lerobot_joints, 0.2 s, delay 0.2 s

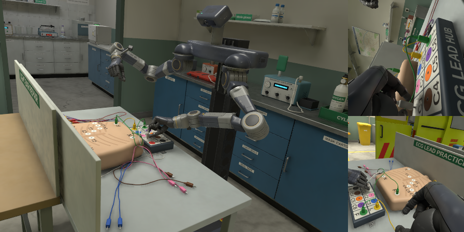R joints 79 70 -56 84 118 -96 -23, 415 -322 258, -19 50 -85, 75 63 21, 11, tips 15 28 124, 15 65 125, 7 44 74, -10 40 66, -21 39 59. L joints 63 62 -129 119 -33 -30 49, 427 40 61, 69 -13 -71, -26 88 -41, 2, tips -1 -36 121, 16 -59 126, 7 -45 63, -10 -43 56, -22 -42 51. Torso joints 543. Base. Camera 1072 1078 590, -57 -76 -33, -82 57 10
{"right_j1.pos": 78.6, "right_j2.pos": 70.0, "right_j3.pos": -56.0, "right_j4.pos": 83.8, "right_j5.pos": 117.8, "right_j6.pos": -96.0, "right_j7.pos": -22.9, "right_grip.pos": 12, "right_thumb_x.pos": 15.0, "right_thumb_y.pos": 28.1, "right_thumb_z.pos": 124.0, "right_index_x.pos": 15.0, "right_index_y.pos": 65.5, "right_index_z.pos": 125.1, "right_middle_x.pos": 6.6, "right_middle_y.pos": 43.7, "right_middle_z.pos": 73.8, "right_ring_x.pos": -9.9, "right_ring_y.pos": 40.0, "right_ring_z.pos": 65.8, "right_little_x.pos": -21.0, "right_little_y.pos": 39.0, "right_little_z.pos": 59.4, "left_j1.pos": 63.1, "left_j2.pos": 61.6, "left_j3.pos": -129.0, "left_j4.pos": 119.3, "left_j5.pos": -32.9, "left_j6.pos": -29.9, "left_j7.pos": 49.2, "left_grip.pos": 2, "left_thumb_x.pos": -0.5, "left_thumb_y.pos": -35.5, "left_thumb_z.pos": 120.7, "left_index_x.pos": 16.3, "left_index_y.pos": -59.3, "left_index_z.pos": 125.7, "left_middle_x.pos": 6.5, "left_middle_y.pos": -45.0, "left_middle_z.pos": 63.2, "left_ring_x.pos": -10.1, "left_ring_y.pos": -42.8, "left_ring_z.pos": 56.0, "left_little_x.pos": -22.1, "left_little_y.pos": -41.5, "left_little_z.pos": 50.8, "t1.pos": 543.0, "forward.pos": 0.0, "left.pos": 0.0, "turn_left.pos": 0.0}

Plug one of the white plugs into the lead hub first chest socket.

{"right_j1.pos": 78.8, "right_j2.pos": 69.9, "right_j3.pos": -56.0, "right_j4.pos": 83.9, "right_j5.pos": 117.8, "right_j6.pos": -96.0, "right_j7.pos": -22.9, "right_grip.pos": 12, "right_thumb_x.pos": 14.7, "right_thumb_y.pos": 27.7, "right_thumb_z.pos": 124.0, "right_index_x.pos": 15.0, "right_index_y.pos": 65.2, "right_index_z.pos": 125.0, "right_middle_x.pos": 6.6, "right_middle_y.pos": 43.7, "right_middle_z.pos": 73.9, "right_ring_x.pos": -9.9, "right_ring_y.pos": 39.9, "right_ring_z.pos": 65.8, "right_little_x.pos": -20.7, "right_little_y.pos": 39.0, "right_little_z.pos": 59.4, "left_j1.pos": 35.6, "left_j2.pos": 87.9, "left_j3.pos": -119.1, "left_j4.pos": 122.9, "left_j5.pos": 11.4, "left_j6.pos": -50.7, "left_j7.pos": 38.4, "left_grip.pos": 8, "left_thumb_x.pos": 15.1, "left_thumb_y.pos": -32.4, "left_thumb_z.pos": 124.0, "left_index_x.pos": 14.8, "left_index_y.pos": -65.3, "left_index_z.pos": 125.3, "left_middle_x.pos": 6.6, "left_middle_y.pos": -43.2, "left_middle_z.pos": 74.5, "left_ring_x.pos": -9.9, "left_ring_y.pos": -40.4, "left_ring_z.pos": 66.1, "left_little_x.pos": -20.8, "left_little_y.pos": -39.0, "left_little_z.pos": 59.3, "t1.pos": 543.1, "forward.pos": -0.1, "left.pos": 0.0, "turn_left.pos": 0.0}
